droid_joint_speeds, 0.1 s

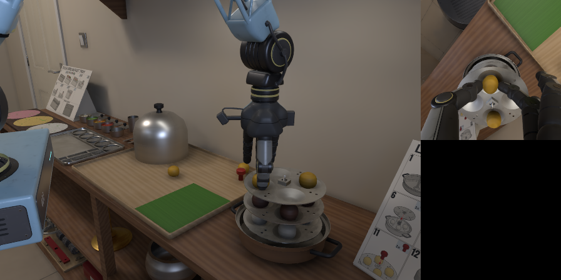R joints 13 28 17 119 -14 35 -51, 620 3 996, 0 0 -100, 44 90 0, 29, tips 0 -28 175, 30 101 174, 0 24 177, -30 102 173. Torso joints 566. Camera 260 -597 1328, 34 88 -34, 93 -37 -1

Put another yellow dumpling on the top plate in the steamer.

[0.00, 0.00, 0.00, 0.00, 0.00, 0.00, 0.00, 0.83, 0.000, -0.021, 0.005, 0.000, 0.000, 0.000, 0.000, 0.030, 0.010, 0.000, 0.000, 0.000, 0.000]
